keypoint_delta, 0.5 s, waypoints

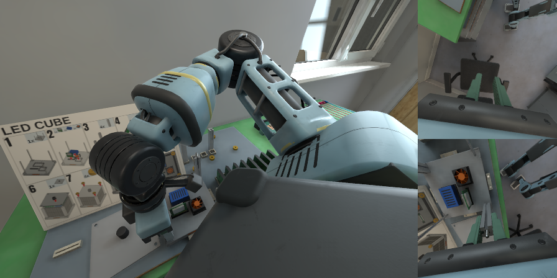R -107 351 134, 1 100 1, 43 0 -90, 19. L -395 194 -276, 0 100 0, 65 0 -76, 26. Base. Head -55 38. Camera 1278, 0 62 79, 100 0 0

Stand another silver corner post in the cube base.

R500504499509499485492499520 L500500500 B500500500
